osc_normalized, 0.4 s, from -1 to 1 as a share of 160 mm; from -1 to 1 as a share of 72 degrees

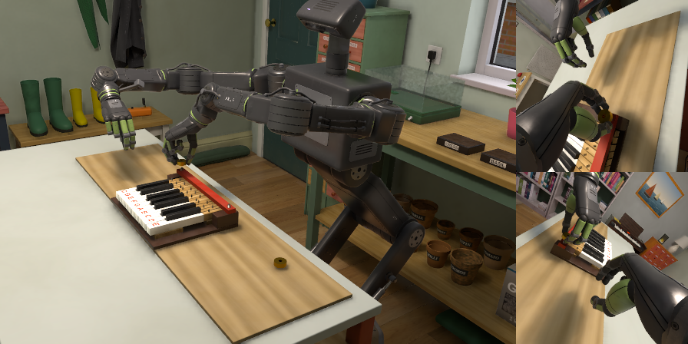R 543 -273 117, 1 27 -96, 11 96 27, 30, tips 15 24 124, 24 69 125, 6 69 125, -10 41 66, -22 39 60. L 435 -136 96, 0 1 -100, -70 72 1, 20, tips 15 -29 125, 24 -65 126, 5 -64 125, -10 -43 56, -22 -41 51. Base. Camera 1068 1142 675, -53 -75 -40, -83 56 4

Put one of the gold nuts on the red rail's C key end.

[0.000, 0.000, 0.000, 0.000, 0.000, 0.000, 0.38, 0.000, 0.000, 0.000, 0.000, 0.000, 0.000, 0.000, 0.000, 0.000, 0.000, 0.000, 0.000, 0.000, 0.000, 0.000, 0.012, 0.003, -0.003, -0.002, 0.001, 0.007, 0.88, 0.000, 0.000, 0.000, 0.000, 0.000, 0.000, 0.000, 0.000, 0.000, 0.000, 0.000, 0.000, 0.000, 0.000, 0.000, 0.000, 0.000, 0.000]
